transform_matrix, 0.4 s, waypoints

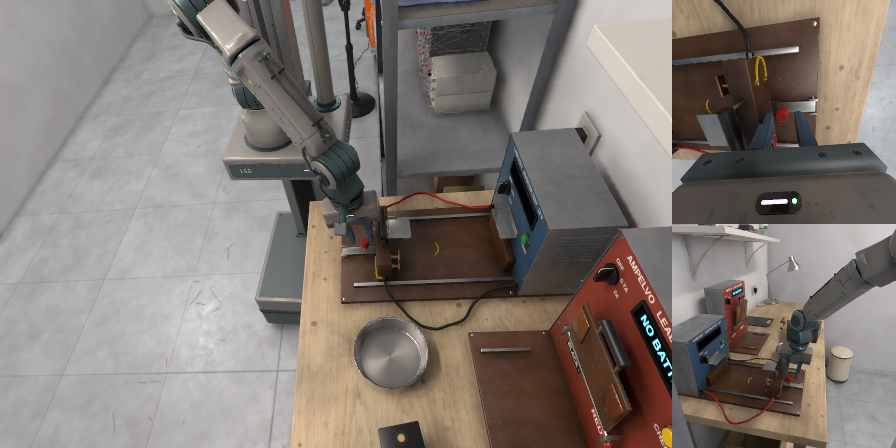R 451 292 80, -1 14 -99, 8 -99 -14, 30. Camera 979 370 791, -61 -15 -77, -10 99 -11
matrix: 0.997 0.082 -0.015 0.451 0.083 -0.987 0.141 0.292 -0.003 -0.141 -0.990 0.080; gripper: 0.030

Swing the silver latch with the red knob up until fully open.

matrix: 0.997 0.081 -0.012 0.451 0.082 -0.987 0.139 0.295 0.000 -0.139 -0.990 0.054
